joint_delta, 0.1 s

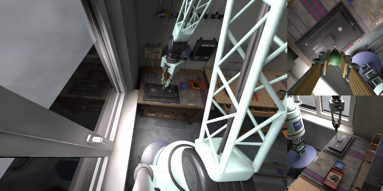R joints -8 32 129 0 18 55, 601 80 248, 0 0 -100, -74 -68 0, 30. Torso joints 211. Camera 49 217 882, 54 5 -84, 9 -100 0

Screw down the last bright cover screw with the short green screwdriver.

R500499500501501305470
